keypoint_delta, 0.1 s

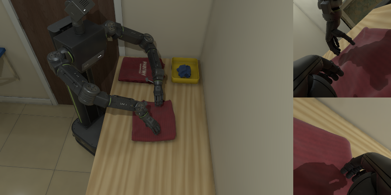R 44 1218 788, 0 100 0, 87 0 -50, 70, tips 12 -2 104, 18 81 105, 3 81 105, -11 81 102, -23 81 90. L 73 1213 1001, 0 94 -34, -1 34 94, 71, tips 13 2 104, 18 -81 105, 4 -81 105, -11 -82 102, -23 -79 90. Base. Camera 1265, 0 76 65, 100 -1 0

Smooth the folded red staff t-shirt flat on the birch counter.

R501514498504501497496501502t500500500i500500500m500500500r500500500l500501500 L500513499t500500500i500499500m500500500r500501500l500498499 B500500500
